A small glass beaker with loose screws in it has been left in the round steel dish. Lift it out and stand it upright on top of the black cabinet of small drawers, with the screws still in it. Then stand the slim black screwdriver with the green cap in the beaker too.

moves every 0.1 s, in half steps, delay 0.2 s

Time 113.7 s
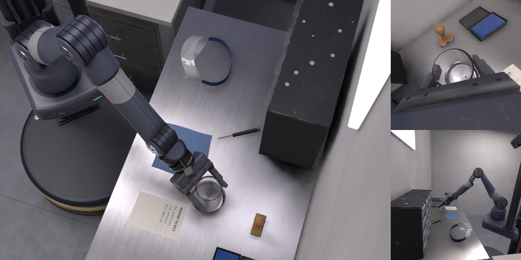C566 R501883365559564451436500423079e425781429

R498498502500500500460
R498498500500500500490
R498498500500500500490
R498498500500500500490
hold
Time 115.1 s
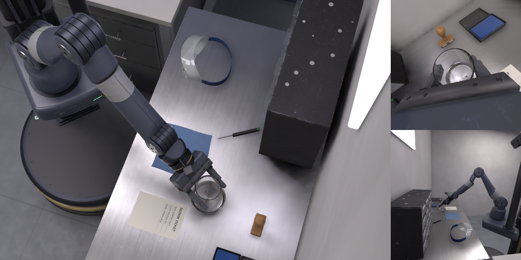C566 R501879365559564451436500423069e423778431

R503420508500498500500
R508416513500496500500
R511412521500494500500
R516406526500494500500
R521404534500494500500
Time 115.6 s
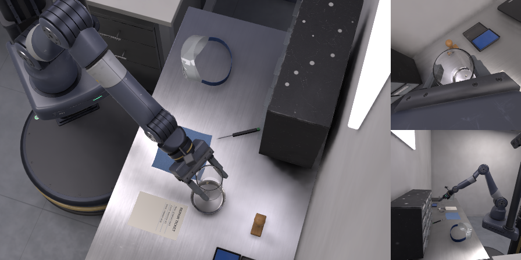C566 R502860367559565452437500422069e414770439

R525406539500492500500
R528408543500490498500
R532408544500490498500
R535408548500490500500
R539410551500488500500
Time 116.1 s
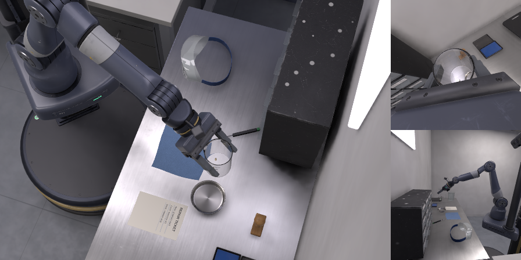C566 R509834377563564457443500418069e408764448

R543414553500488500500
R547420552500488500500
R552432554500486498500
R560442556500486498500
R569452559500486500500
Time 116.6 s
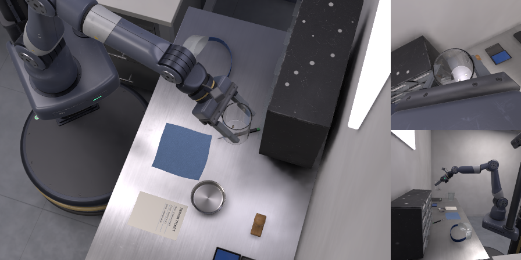C566 R522812391567565464452500412069e409763452

R575466559500486500500
R579478560500484498500
R579488562500484498500
R577498560500486498500
R574508557500488500500
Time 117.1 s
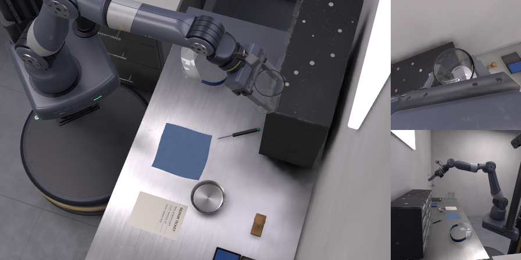C566 R542803407572565473465500406069e422770453

R563516550500490500500
R548522540500492498500
R528520525500494498500
R514518514
R505510505
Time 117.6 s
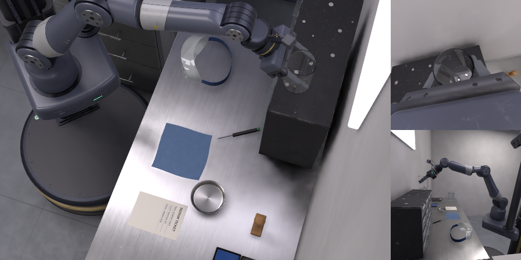C566 R559807420574565480474500403069e435778454

R498508502
hold
hold
hold
hold
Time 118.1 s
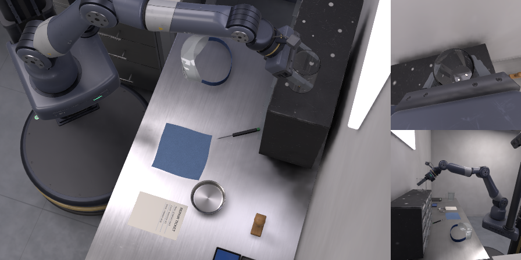C566 R561809421574564481475500403069e436779454

hold
hold
R496498499
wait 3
R496500501
R496504501
R498508500
R498508500
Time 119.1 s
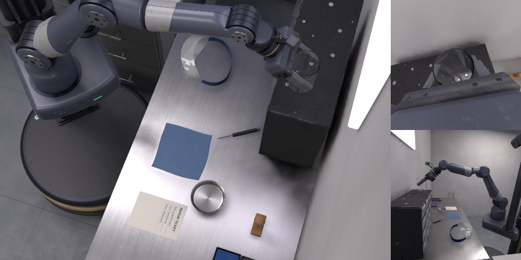C566 R561810421574564481475500403069e435779454

R496510501
R496508501
R496498501
hold
hold
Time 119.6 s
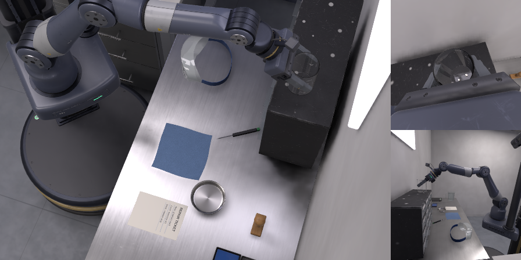C566 R561812421574564481475500403069e435779454

hold
hold
hold
R498498500500500500527
hold
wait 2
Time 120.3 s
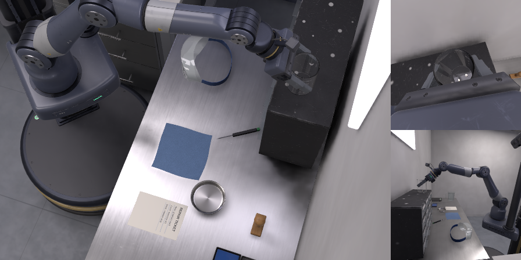C566 R561812421574564481475500403083e435779454

hold
hold
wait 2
R488498504
R478498505
R463496509
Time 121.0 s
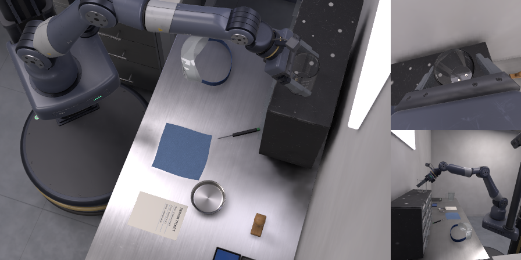C566 R560812421574564481475500403096e435778454

R447496513
R430502518500498502500
R418512519501498506500
R416526517503500508500
R420540517503500510460
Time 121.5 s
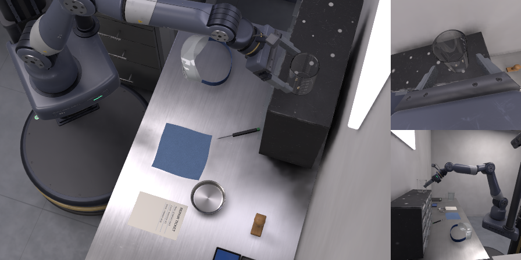C566 R545813425573566481476500403096e421768458

R427558512504500514460
R435574509502500516460
R448588505502500516460
R460596503504500516460
R471600498504500516468
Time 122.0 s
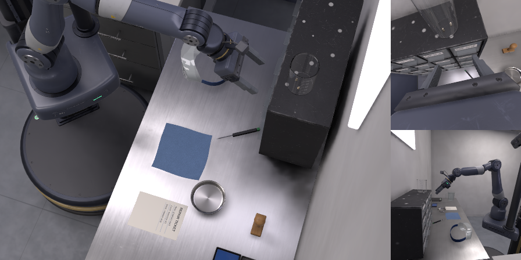C566 R527830428565574483476499403068e411763460

R481602496504498516500
R487604496504498516500
R493604493504500516500
R497604492504500516500
R503602492504500514500
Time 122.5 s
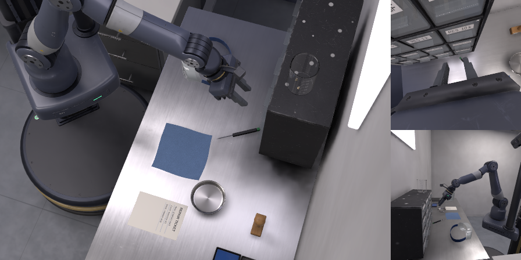C566 R523859427553583487476500403036e421768456

R509598491504500512500
R511590490504500512500
R515578492503500510500
R517568492501498508500
R515552494
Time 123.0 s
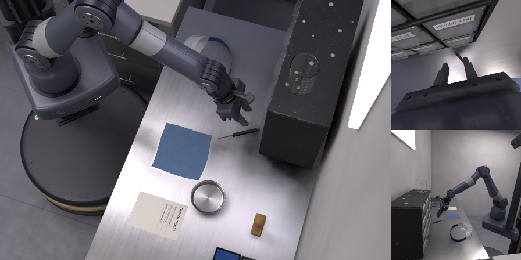C566 R526885425543590490476500403036e436780451

R511534494500500502500
R508520497
R504510499
R502502500
hold
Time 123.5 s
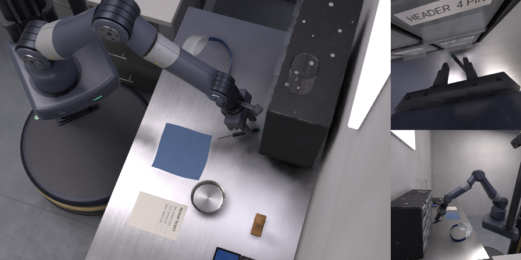C566 R529894424541591490477500403036e443787449

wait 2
R500500500
R502502500
R506504497
R506502497
R506502497500500500497
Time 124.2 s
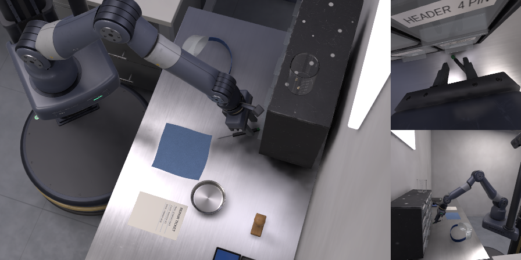C566 R530895423541591490477500403036e444788449

R508504497
R506506497
R500508498
R498508500
R498510500
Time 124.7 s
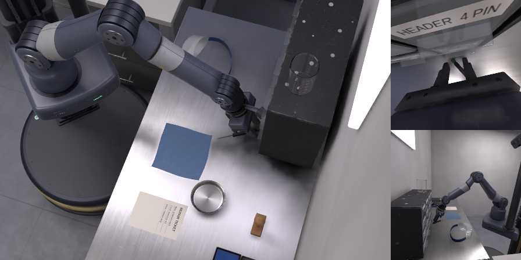C566 R532897423541591490477500403033e445790448

R498510500
R498510500
R498498500
hold
hold
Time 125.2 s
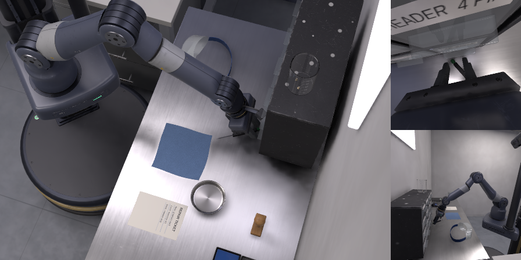C566 R532898423541591490477500403033e446791448

hold
hold
hold
R498498500500500500466
hold
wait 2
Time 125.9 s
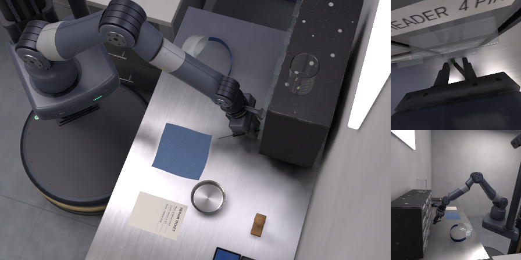C566 R532898423541591490477500403025e446791448

hold
hold
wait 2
R494494501
R490488503
R483476506500500498500
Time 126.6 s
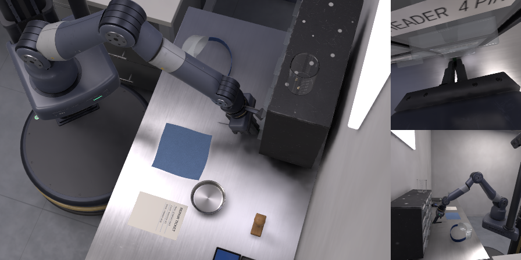C566 R532898423541591490477500403008e446791448

R477464507499500496500
R473446508499500492500
R471432510497500490500
R473418510496502484500
R477406509495502480500
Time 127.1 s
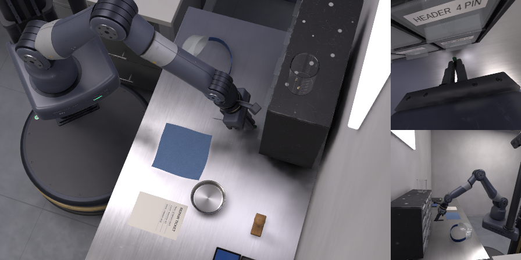C566 R527888424545589489477500403008e437781451

R485398508495502478500
R491392507495502475500
R497392504495502475500
R500390502495500475500
R508390501495500476500
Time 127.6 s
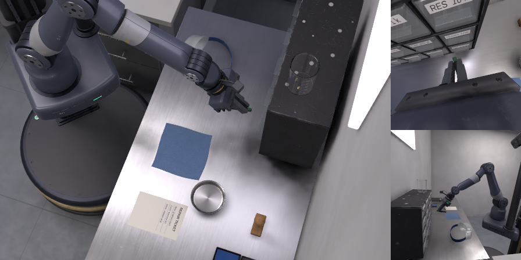C566 R523862426561577484475500403008e419767456

R510390499495502476500
R514394498495502476500
R518394498495502476500
R522394497495502476500
R525394495495500475500
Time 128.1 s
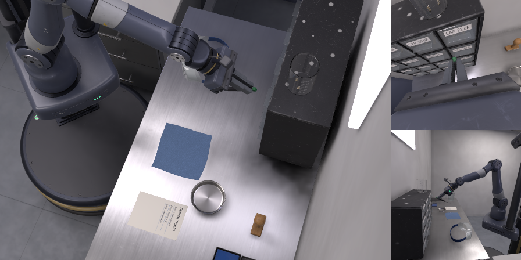C566 R526833426576561480474501403008e407762460

R527392492495500475500
R529392492495502475500
R533394493497502474500
R537396493497500474500
R539396491495500475500
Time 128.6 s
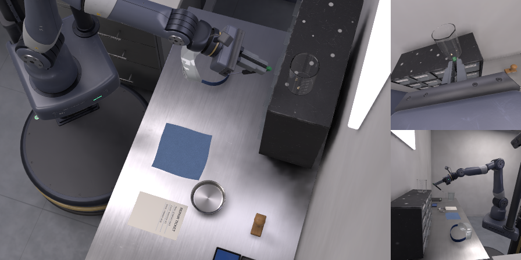C566 R534804425588541476473502404008e404760461

R543400490494500473500
R549404489494500471500
R557412486496502468500
R561432486496502468500
R561448486494500471500
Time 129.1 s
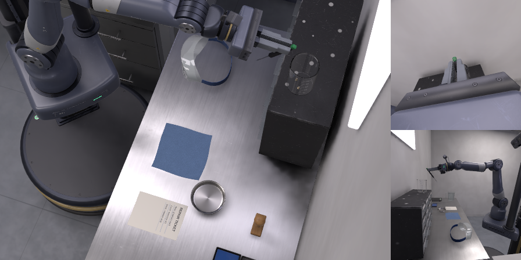C566 R547778422595517475474504404008e411763459

R555466487495500475500
R546478486497500478500
R535490491498500484500
R520496495499500490500
R506498499
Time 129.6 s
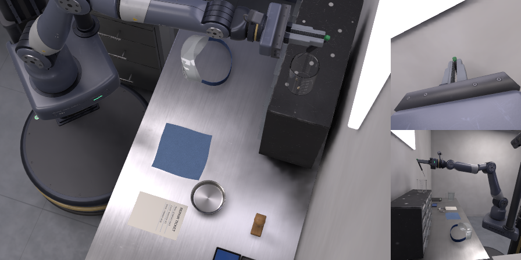C566 R563767418596494474474507404008e425771456

hold
hold
R496510499
R492522499
R488542500
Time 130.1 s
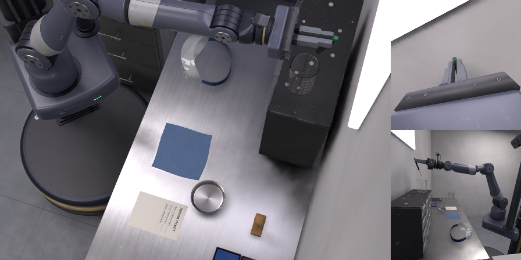C566 R565767418596491474474507404008e427772456

R482558498
R482568498
R482570498
R484562500
R486548500
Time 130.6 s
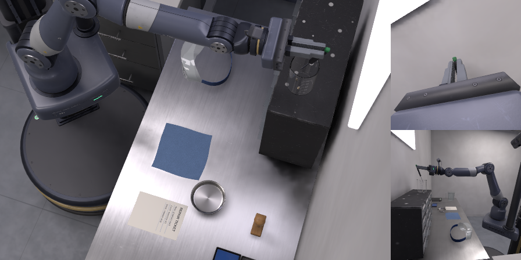C566 R561782418596491474474507404008e425771456

R490532499
R494518499
hold
hold
hold
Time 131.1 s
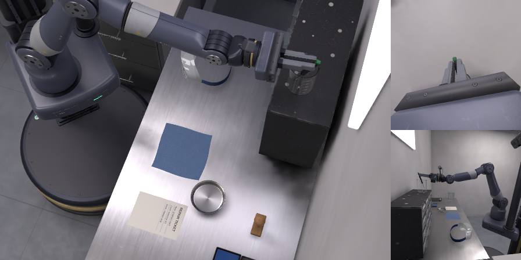C566 R559792417596491474474507404008e426771455

R498500500
R498506500
R498508500
R496510501
R496510501
R498510500
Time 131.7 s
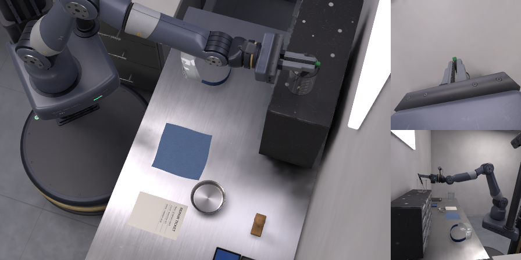C566 R559794417596491474474507404008e426772455

R498510500
R498498500
hold
hold
hold
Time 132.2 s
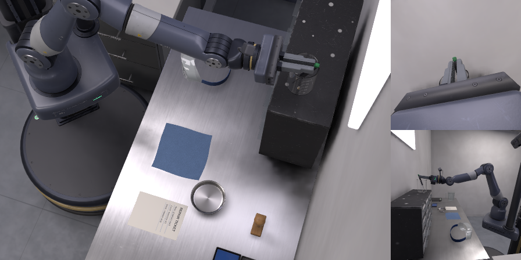C566 R559795418596491474474507404008e427772455

hold
hold
R496498501500500500514
hold
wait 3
R490496501
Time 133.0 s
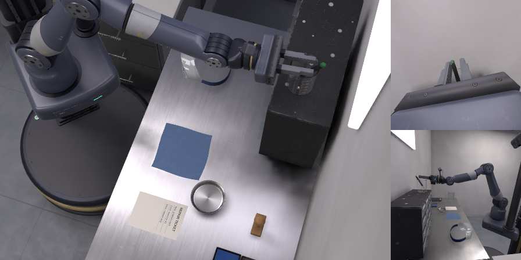C566 R559795418596491474474507404022e426772455

R482494502
R469492506
R455492512500500498540
R438488517500500498540
R424486520500500500540
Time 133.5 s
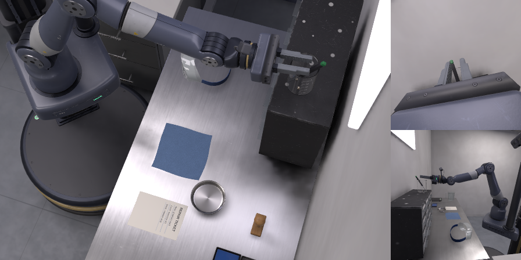C566 R555794419596491474474507404023e422769456

R420484521500500500540
R422484523500500500540
R428486520500500500540
R436488517500500500540
R453492512500500500538
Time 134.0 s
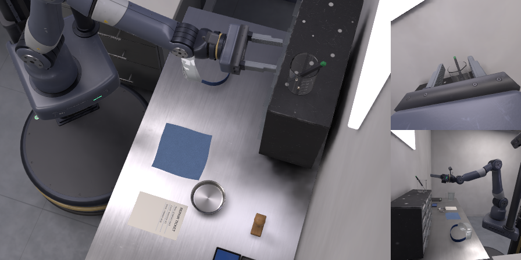C566 R535791424596491474474507404067e403760461

R469494508
R484496502
hold
hold
hold
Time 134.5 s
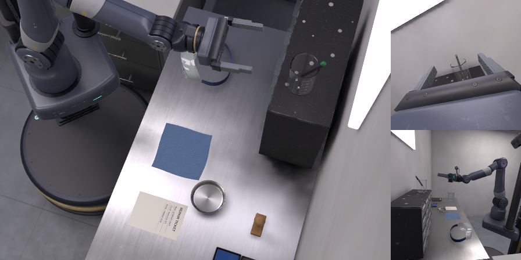C566 R526790427596491474474507404110e397759463

hold
R496498501
hold
hold
hold
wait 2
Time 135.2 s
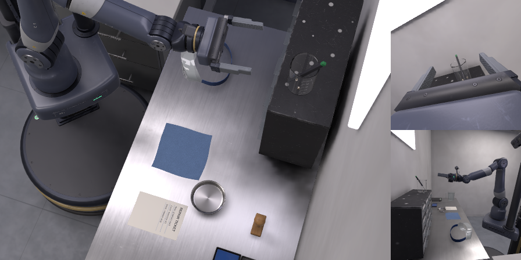C566 R526790427596491474474507404110e397758463

hold
hold
hold
hold
hold
